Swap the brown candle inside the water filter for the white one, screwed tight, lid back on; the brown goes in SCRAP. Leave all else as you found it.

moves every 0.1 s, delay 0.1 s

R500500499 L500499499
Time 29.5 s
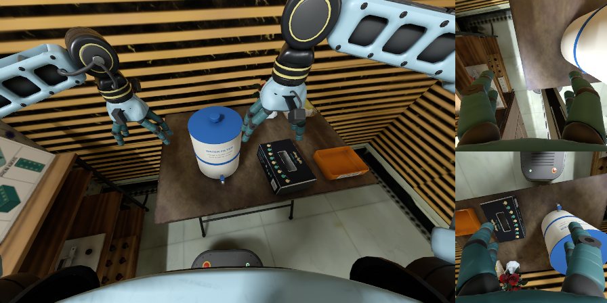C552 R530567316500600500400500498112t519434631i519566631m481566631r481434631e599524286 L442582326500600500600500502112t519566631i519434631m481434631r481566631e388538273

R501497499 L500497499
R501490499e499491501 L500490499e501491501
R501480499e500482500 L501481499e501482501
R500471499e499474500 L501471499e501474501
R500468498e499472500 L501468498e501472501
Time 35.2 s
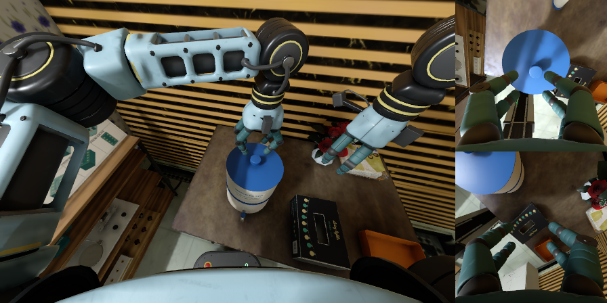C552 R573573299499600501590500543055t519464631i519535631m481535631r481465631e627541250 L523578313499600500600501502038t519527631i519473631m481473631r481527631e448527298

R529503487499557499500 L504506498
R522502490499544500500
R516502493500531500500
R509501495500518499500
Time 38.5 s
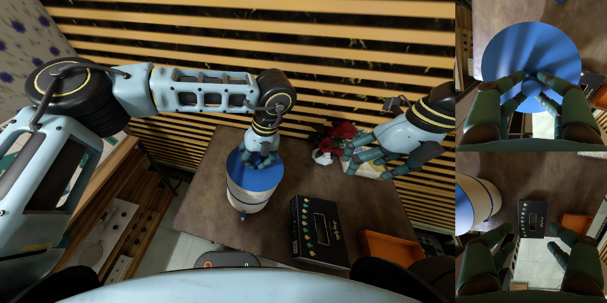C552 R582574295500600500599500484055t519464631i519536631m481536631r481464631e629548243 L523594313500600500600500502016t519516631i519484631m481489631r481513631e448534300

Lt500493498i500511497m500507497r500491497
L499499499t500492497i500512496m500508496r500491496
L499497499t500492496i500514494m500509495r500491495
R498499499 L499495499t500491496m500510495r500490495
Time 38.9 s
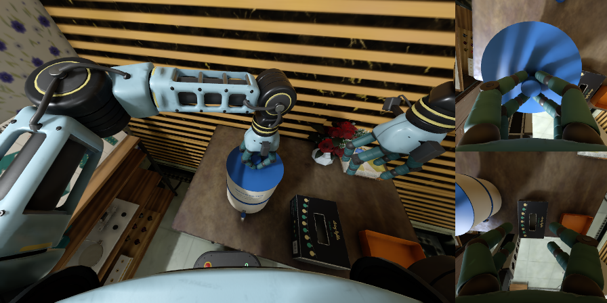C552 R582574295500600500599500484055t519464631i519536631m481536631r481464631e629548242 L523594313500600500600500502010t519513630i519487631m481492629r481509629e448534300

R493500501500499500500 L498490499t500490496i500516493m500510495r500489495
R485502503500498500500 L495485498m500510496
R471504507500496500500 L485478497
R456507511500494500500e493473530 L471472496i500517492m500511495r500489495
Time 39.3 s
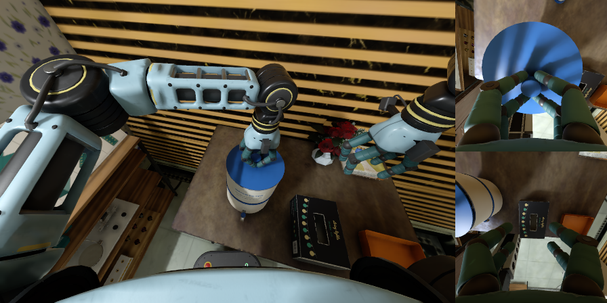C552 R579574296500600500599500485055t519464631i519536631m481536631r481464631e628546245 L522590313500600500600500502009t519512630i519487630m481493629r481508629e446532300

R441510515500492500500e485461543 L452473495t499489496i500519491m500512494r500487494
R430512519501490500500e476455553 L437479493t499488495i500521490m500514493r500486493
R423513521501488501500e466455560 L426487491500500500500
R420514521501486501500e456458563 L421494490
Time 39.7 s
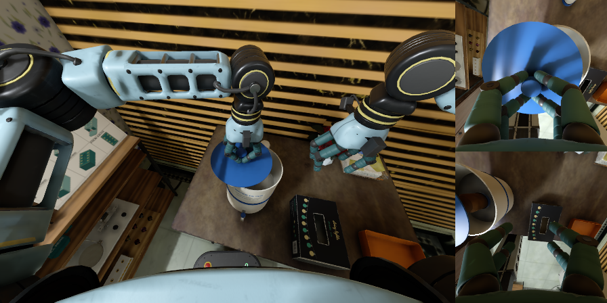C552 R560578302501600500600499495055t519464631i519536631m481536631r481464631e622533260 L506584311501600500600499502008t519512630i519488630m481494629r481507629e430529298

R419516521500484501500e449465563 L419499489m500513494
R421517520500483501500e443472560 L419501489
R426518519501487502500 L419502489
R435518517501492502500 L420503489
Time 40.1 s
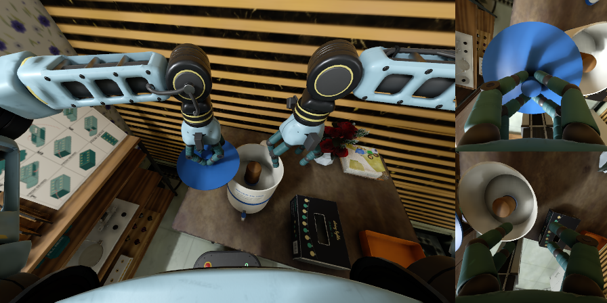C552 R537583309501600499599499512055t519464631i519536631m481536631r481464631e606523279 L482583309501600501600499502008t519512630i519488630m481494629r481507629e408531289

R451518512 L427503489
R468515507 L437503490
R483511503 L452502492e466509465
L467501495
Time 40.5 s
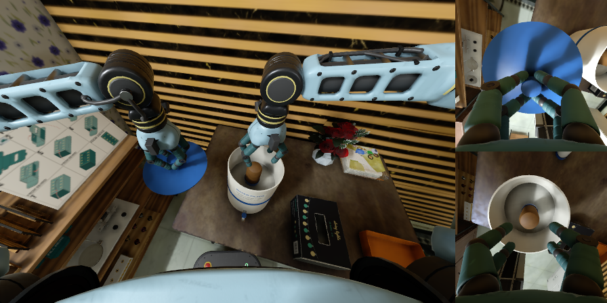C552 R525588313500600500599500515055t519464631i519536631m481536631r481464631e596522288 L462584306501600501600499502008t519512630i519488630m481494629r481507629e392536276

L481500497
hold
Li501521489m501512494r501487494
hold
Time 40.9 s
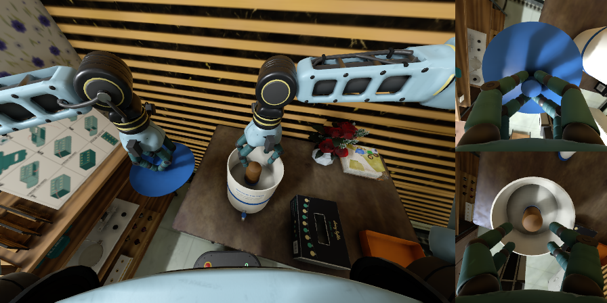C552 R524589313500600500599500515055t519464631i519536631m481536631r481464631e595522288 L457584306500600500600500502008t519512630i519488630m481494629r481507629e388536272

hold
hold
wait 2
R502499499 L502499499
hold
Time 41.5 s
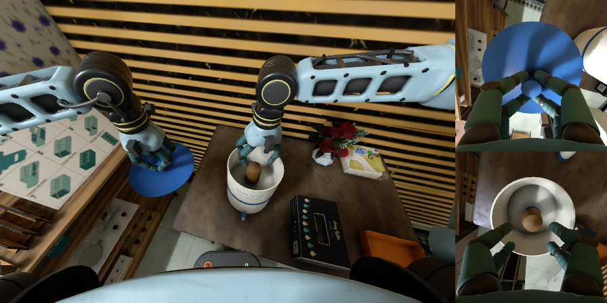C552 R524589313500600500599500515055t519464631i519536631m481536631r481464631e596522288 L457584306500600500600500502008t519512630i519488630m481494629r481507629e388536272

hold
R502500499
hold
hold
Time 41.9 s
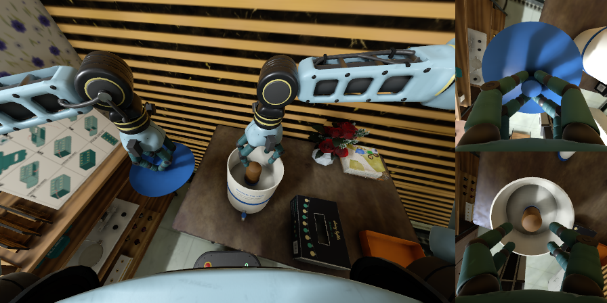C552 R524589313500600500599500515055t519464631i519536631m481536631r481464631e596522288 L457584306500600500600500502008t519512630i519488630m481494629r481507629e388536273

hold
R500503499i500499500m500499500r500501500
R500508499t500505499i500492499m500492499r500508499 Li501521489m501511494r501487494
R501518499t500503500i500497500m500497500r500503500 Li501521489m501511494r501487494
R501526499500501500500t500507499i500490498m500490498r500510498 Li501521489m501511494r501487494
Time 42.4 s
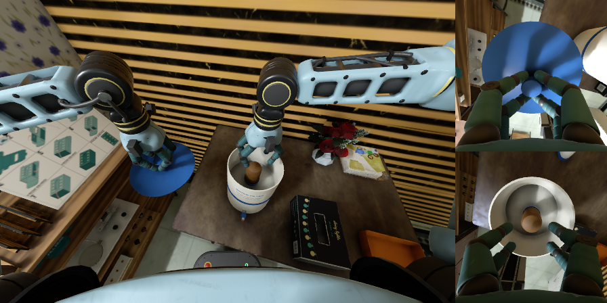C552 R524591313500600500599500515048t519467631i519532631m481532631r481468631e596523289 L457584306500600500600500502008t519512630i519488630m481494629r481507629e389536273

R501534499t500500501i500501500m500501500r500499500 Li501521489m501511495r501487494
R501539499500502500500e496512508 Li501521489m501511495r501487494
R501540499 Li501522488m501511494r501487494
R501538499501502500500t500505500i500496501m500496501r500504501 Li501522488m501512494r501487494
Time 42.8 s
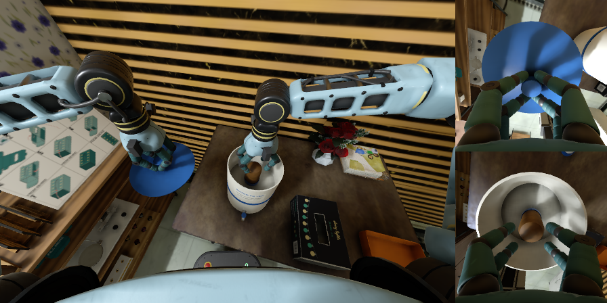C552 R524602313500600499599500513048t519468631i519532631m481532631r481468631e595527291 L457584306500600500600500502008t519512630i519488630m481494629r481507629e388536273

R501530499i500495500m500495500r500505500 Li501522488m501512494r501487494
R501521499t500506499 Li501521489m501511495r501487494
R501512499t500506500i500495500m500495500r500505500 Li501521489m502511495r502487494
Rt500505500i500495500m500495500r500505500 Li501521489m502511495r502487494
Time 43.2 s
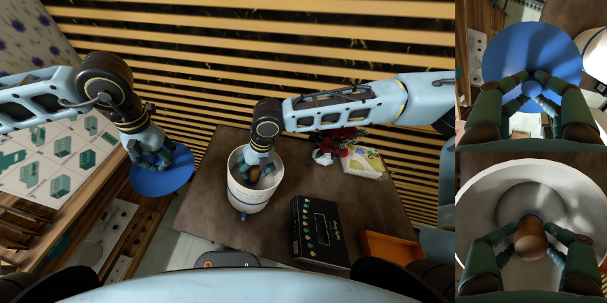C552 R524610313500600500599500512037t519474631i519527631m481527631r481473631e594530293 L457584306500600500600500502007t519512630i519489630m481494629r481507629e389536273

Rt500499500i500495500m500495500 Li501522488m502511494r502487494
Rt500504499i500493499m500493499r500506499 Li502522488m502511494r502487494
R501501499t500514495i500479493m500479493r500520493 Li502522488m502511494r502487494
Rt500524491i500468485m500468485r500533485 Li502522489m502511495r502487494
Rt500525490i500465483m500465483r500536483 Li502522489m502511495r502487494
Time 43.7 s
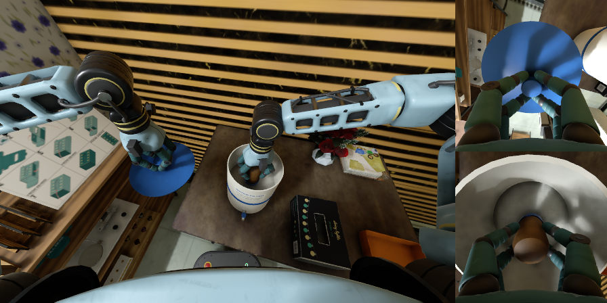C552 R524611313500600500599500512030t519477630i519523631m481523631r481477630e594530293 L457584306500600500600500502007t519512630i519489630m481494629r481507629e389536273

Rr500534483 Li502522488m502511495r502487494
R501500499500500500500 Lt498488495i502522488m502511494r502487494
R501500499500497500500t499523491 Li502522488m502511494r502487494
R500500499500492500500 Li502522488m502511494r502487494
R500500499500482500500 Lt499488495i502522488m502511495r502488494
R500500499500471500500 Li502522488m502511495r502488494
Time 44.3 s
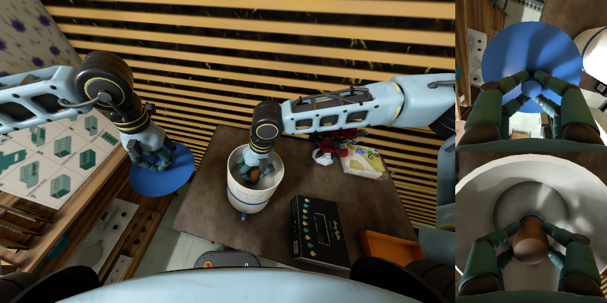C552 R525611313500600500599500516029t519477630i519523631m481523631r481477630e594531293 L457584306500600500600500502007t519512630i519489630m481493629r481507629e389536273

R500500499500457500500e500503501 Li502522488m502511495r502488494
R500500499500445500500 Li502522488m502511494r502488494
R500500499500434500500 Li502522488m502511495r502488494
R500500499500426500500e502505501 Li502522488m502511495r502488494
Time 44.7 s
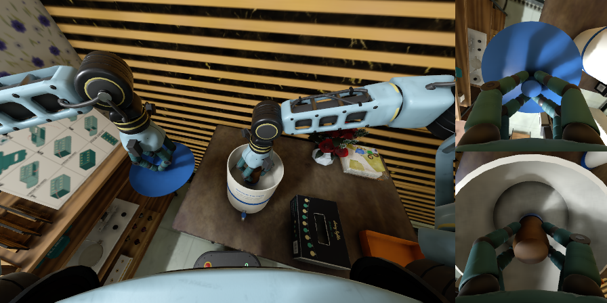C552 R524611313500600500582499557029t519477630i519523631m481523631r481477630e594532293 L457584306500600500600500502007t519512630i519489630m481493629r481507629e388536273

R500499499500421500500 Li502522488m502511495r502488494
R500500499500418500500 Li502522488m502511495r502488494
R500500499500417500500e501506501 Li502522488m502511495r502488494
R500499499500417500500 Li502522488m502511495r502488494
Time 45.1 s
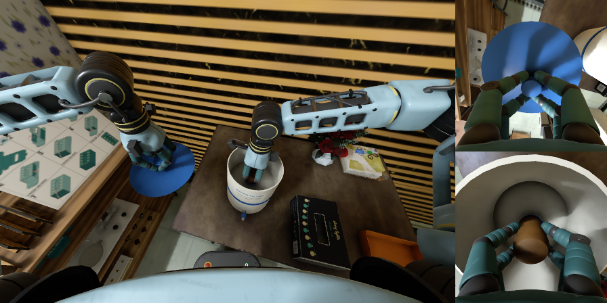C552 R524611313500600501513499599029t519477630i519523630m481523631r481477630e595534293 L457585306500600500600500502007t519512630i519489630m481493629r481507629e388536273

R500499499500417500500 Li502522488m502511495r502488494
R500499499500417500500e500505501 Li502522488m502511495r502488494
R500499499500417500500 Li502522488m502511495r502488494
R500499498500418500500 Li502522488m502511495r502488494
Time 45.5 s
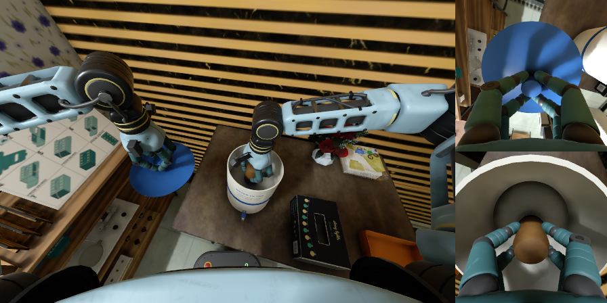C552 R524611313500600500432500573029t519477630i519523631m481523631r481477630e596536293 L457585306500600500600500502007t519512630i519489630m481493629r481507629e388536272

R500499498500418499500e500504501 Li502522488m502511495r502488494
R500499498500418499500 Li502522488m502511495r502488495
R500499498500417499500e499502501 Li502522488m502511495r502488495
R500499498500417500500 Li502522488m502511495r502488495
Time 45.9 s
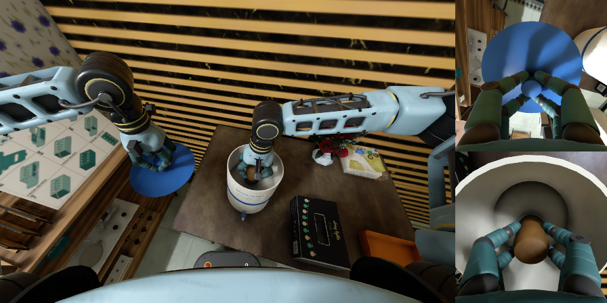C553 R524611313500600500400500495029t519477630i519523630m481523631r481477630e596537293 L457585306500600500600500502007t519512630i519489630m481493629r481507630e388536272

R501499499500417500500 Li502522488m502511495r502488494
R501499499500417500500e499503501 Li502522488m502511495r502488494
R501499499500417500500 Li502522488m502511495r502488494
R501499499500417500500 Li502522488m502511495r502488494
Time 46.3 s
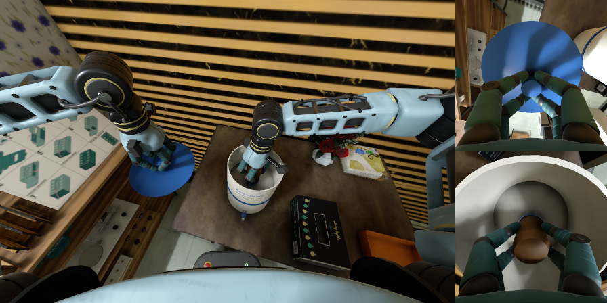C552 R524611313500600500440500420029t519477630i519523631m481523631r481477630e596538293 L457584306500600500600500502007t519512630i519489630m481493630r481507630e388536272

R501499499500418500500e499504501 Li502522488m502511495r502488494
R501499499501418500500 Li502522488m502511495r502488494
R501499499501418500500e500501500 Li502522488m502511495r502488494
R501499499501419500500 Li502522488m502511495r502488494
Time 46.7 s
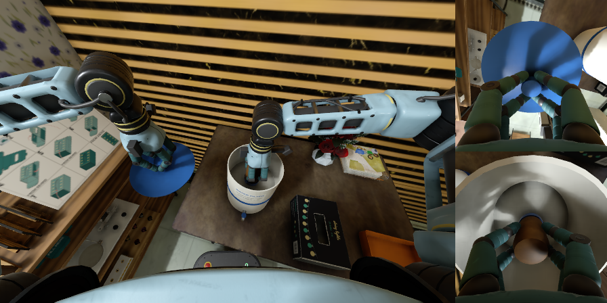C552 R525611313500600500524500403029t519477630i519523631m481523631r481477630e597539293 L457585306500600500600500502007t519512630i519489630m481493630r481507630e389536273

R501499499500430500500t499522492i501466483m501466483r501534484 Li502522488m502511495r502488494
R501499499500444500500t499517494i501474489m501473489r501526489 Li502522488m502511495r502488494
R500499499500464500500t500506498i500491497m500490497r500509497 Li502522488m502511495r502488494
Rt500499500i500501500m500501500r500499500 Li502522488m502511495r502488494
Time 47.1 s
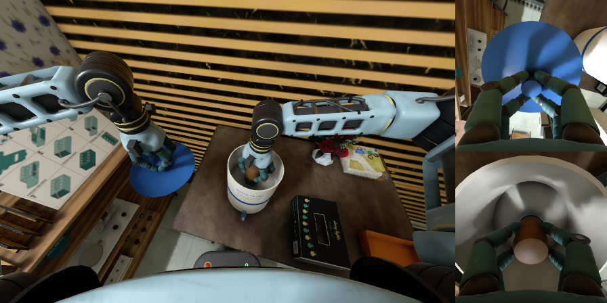C552 R525610313500600500582500443030t519477630i519523631m481523631r481477630e597540294 L457584306500600500600500502007t519512630i519489630m481493630r481507630e389536273

R500500499500494500500t500497500i500503500m500503500r500497500 Li502522487m502511495r502488494
R500500499500504500500t500495500i500504500m500505500r500495500 Li502523487m502511495r502488494
R500500499500518500500t499493500i500506500m500507500r500494500e500497500 Li502522488m502511495r502488494
R500500499501532500500i500507500m500507500r500494500 Li502522488m502511495r502488494
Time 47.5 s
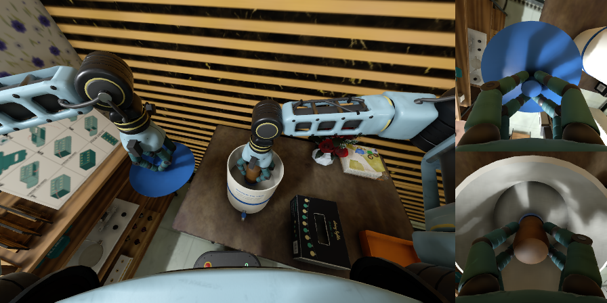C552 R524610313500600500586500450038t520473630i519527631m481527631r481473631e597540294 L457584306500600500600500502007t519512630i519489630m481493630r481507630e388536273

R501499499501548500500t499497500i500504500m500504500r500496500 Li502522488m502511495r502488494
R501499499500561500500t500499501r500498501e498495500 Li502522488m502511495r502488494
R501499499500569500500 Li502522488m502511495r502488494
R500500499500574500500 Li502522488m502511495r502488494
